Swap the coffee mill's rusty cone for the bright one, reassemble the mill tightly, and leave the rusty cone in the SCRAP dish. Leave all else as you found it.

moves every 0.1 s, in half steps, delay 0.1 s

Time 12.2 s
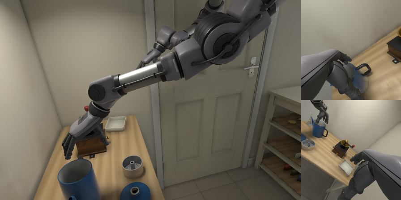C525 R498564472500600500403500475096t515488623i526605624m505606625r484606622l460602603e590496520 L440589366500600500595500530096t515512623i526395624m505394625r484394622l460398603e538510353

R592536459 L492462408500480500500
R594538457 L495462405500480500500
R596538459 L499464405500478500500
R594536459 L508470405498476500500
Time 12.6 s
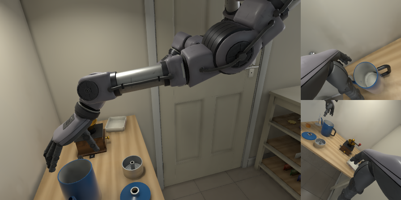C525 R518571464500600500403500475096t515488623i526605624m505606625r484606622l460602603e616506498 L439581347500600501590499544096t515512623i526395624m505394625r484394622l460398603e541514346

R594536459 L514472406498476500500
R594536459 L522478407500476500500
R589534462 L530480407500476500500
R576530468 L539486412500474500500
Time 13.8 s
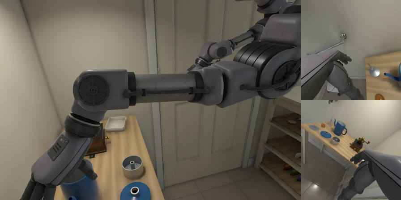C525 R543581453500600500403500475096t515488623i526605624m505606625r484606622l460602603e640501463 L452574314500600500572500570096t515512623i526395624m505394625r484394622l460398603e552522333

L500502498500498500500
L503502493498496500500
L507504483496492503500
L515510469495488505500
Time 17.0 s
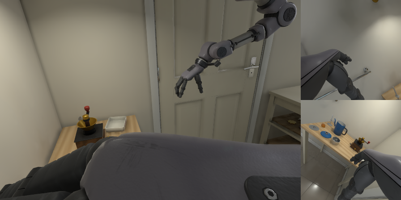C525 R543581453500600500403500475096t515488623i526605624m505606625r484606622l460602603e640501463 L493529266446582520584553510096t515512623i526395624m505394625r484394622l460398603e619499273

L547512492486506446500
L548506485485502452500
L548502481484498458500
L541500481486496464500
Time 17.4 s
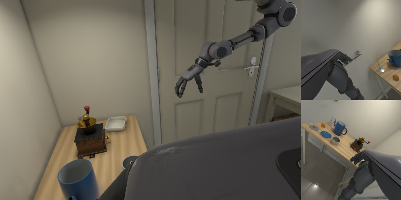C525 R543581453500600500403500475096t515488623i526605624m505606625r484606622l460602603e640501463 L504532263478597511597522505096t515512623i526395624m505394625r484394622l460398603e619486266

L535498482486496468500
L530494485487496474500
L524494488491496481500
L518494489494496487500
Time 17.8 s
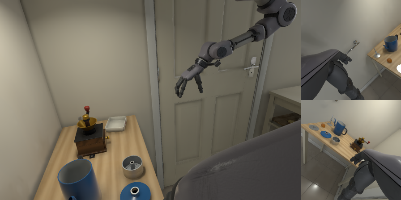C525 R543581453500600500403500475096t515488623i526605624m505606625r484606622l460602603e640501463 L511531259496600502600503507096t515512623i526395624m505394625r484394622l460398603e619478263

L509498494497498492500
L504498497497500496500
hold
L500500500
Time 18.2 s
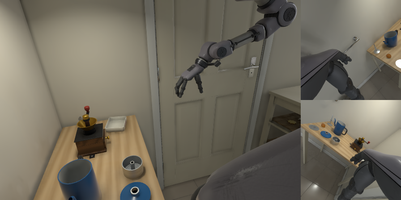C525 R543581453500600500403500475096t515488623i526605624m505606625r484606622l460602603e640501463 L512531258500600500600500507096t515512623i526395624m505394625r484394622l460398603e619477262

hold
hold
B501500496
B502499488
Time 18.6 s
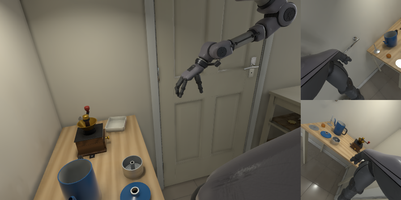C525 R543581453500600500403500475096t515488623i526605624m505606625r484606622l460602603e640501463 L512531258500600500600500507096t515512623i526395624m505394625r484394622l460398603e618477262

B504497478
B507496468
B509495459
B510494450
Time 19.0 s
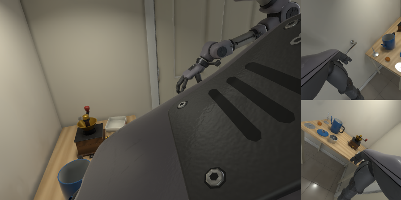C525 R545581458500600500401500484096t515488623i526605624m505606625r484606622l460602603e643501460 L498531267500600500600500499096t515512623i526395624m505394625r484394622l460398603e604478261

B511492442
B513491435
B514491429
B515491425
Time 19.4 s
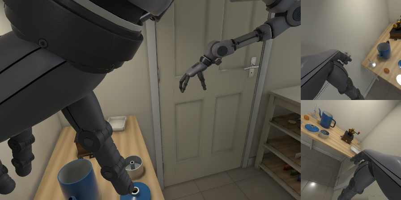C525 R551581468500600500400500502096t515488623i526605624m505606625r484606622l460602603e647501453 L469531289500600500598500480096t515512623i526395624m505394625r484394622l460398603e573478264

B515490421
B516489416
B516488415
B517488413
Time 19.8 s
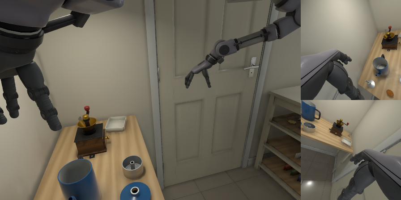C525 R561581479500600500403500525096t515488623i526605624m505606625r484606622l460602603e651501442 L440531324500600500591500458096t515512623i526395624m505394625r484394622l460398603e535478276

B517488413
L500500500 B517489415
B515490420
B515490423
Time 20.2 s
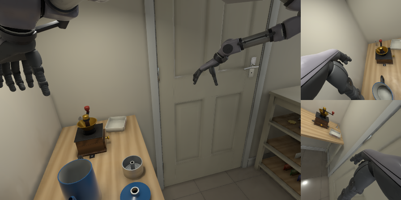C525 R574581488500600500412500548096t515488623i526605624m505606625r484606622l460602603e653501430 L419531367500600500578500438096t515512623i526395624m505394625r484394622l460398603e500477297

B514491428
B513492436
B511493442
B510493449
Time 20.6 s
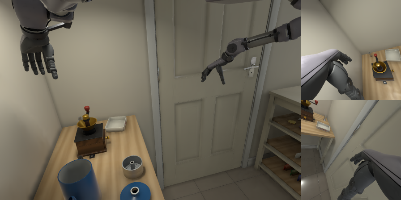C525 R586581493500600500423500564096t515488623i526605624m505606625r484606622l460602603e652501421 L411531403500600500565500424096t515512623i526395624m505394625r484394622l460398603e476477320

B508494458
B506496467
B505498476
B503499486
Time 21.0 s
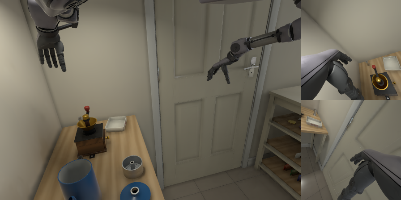C525 R593581494500600500430500571096t515488623i526605624m505606625r484606622l460602603e650501416 L409531423500600500556500417096t515512623i526395624m505394625r484394622l460398603e466477333

hold
hold
hold
hold
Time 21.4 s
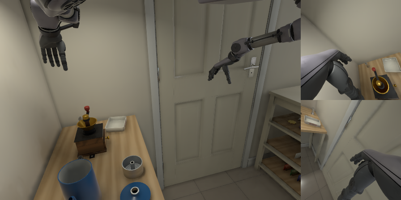C525 R593581494500600500430500572096t515488623i526605624m505606625r484606622l460602603e650501415 L409531425500600500556500417096t515512623i526395624m505394625r484394622l460398603e465477334

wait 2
R500504500 L500504500
R500514500e500514500 L500514500e500514500
R500528500e500528500 L500528500e498526499
R500540500e500540500 L500540500e500540500
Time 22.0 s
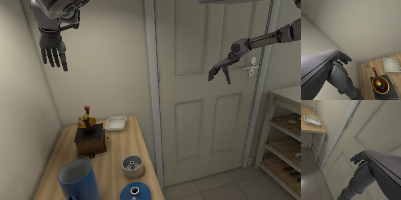C525 R593583494500600500430500572096t515488623i526605624m505606625r484606622l460602603e650503415 L409533425500600500556500417096t515512623i526395624m505394625r484394622l460398603e465480334

R500548500e499544502 L500548500e505560504
R500550500e499544502 L500550500e509566505
R500544500e499542502 L500544500e503552503
R500538500e500540500 L499538502e500542500
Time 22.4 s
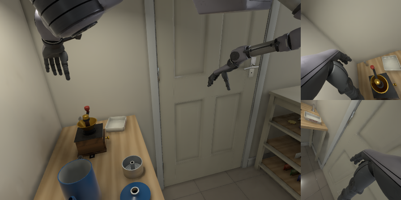C525 R593593494500600500430500572096t515488623i526605624m505606625r484606622l460602603e650512416 L409543425500600500556500417096t515512623i526395624m505394625r484394622l460398603e466492335

R500540500e500542500 L500540500e498542499
R500544500e500544500 L500544500e502546501
R500542500e500542500 L500542500e500540500
R500542500e500544500 L500542500e500542500
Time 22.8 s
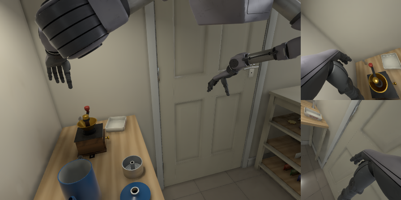C525 R593602494500600500430500572096t515488623i526605624m505606625r484606622l460602603e650521416 L409552425500600500556500417096t515512623i526395624m505394625r484394622l460398603e466501335

R500542500e500542500 L500542500e500542500
R500540500e500542500 L500540500e498540499
R500540500e500542500 L500540500e498540499
R500540500e500542500 L500540500e498540499
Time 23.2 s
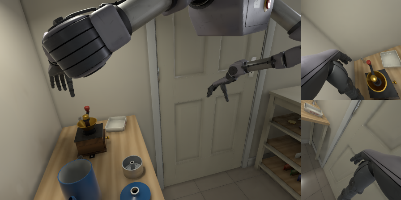C525 R593610494500600500430500572096t515488623i526605624m505606625r484606622l460602603e650530416 L409560425500600500556500417096t515512623i526395624m505394625r484394622l460398603e466509335

R500542500e500542500 L500542500e500542500
R500542500e500542500 L500542500e500540500
R500542500e500542500 L500542500e500544500
R500540500e500542500 L500540500e500542500
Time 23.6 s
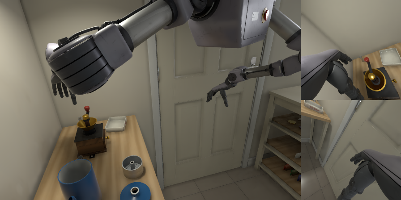C525 R593619494500600500430500572096t515488623i526605624m505606625r484606622l460602603e650538416 L409569425500600500556500417096t515512623i526395624m505394625r484394622l460398603e466518335

R500536500e501540498 L500534500e496530499
R500524500e501532496 L500524500e489506494
R500510500 Le491496495
hold
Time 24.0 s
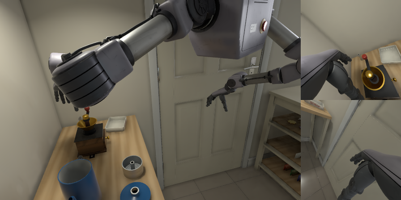C525 R593625494500600500430500572096t515488623i526605624m505606625r484606622l460602603e650545415 L409575425500600500556500417096t515512623i526395624m505394625r484394622l460398603e465521334

hold
hold
hold
L500502500 E501500
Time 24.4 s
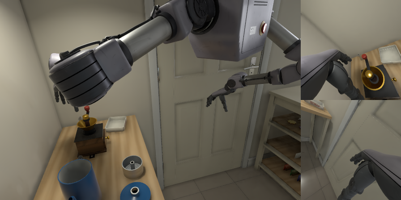C525 R593625494500600500430500572096t515488623i526605624m505606625r484606622l460602603e650545415 L409575425500600500556500417096t515512623i526395624m505394625r484394622l460398603e465521334

E513500
E536500
E568500
E601500
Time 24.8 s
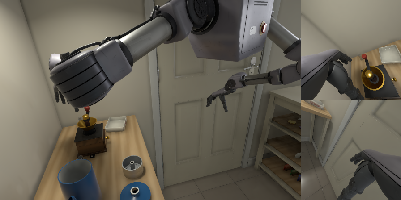C525 R593625494500600500430500572096t515488623i526605624m505606625r484606622l460602603e650545415 L409575425500600500556500417096t515512623i526395624m505394625r484394622l460398603e465521334

E629500
E648500
E660500
E660500
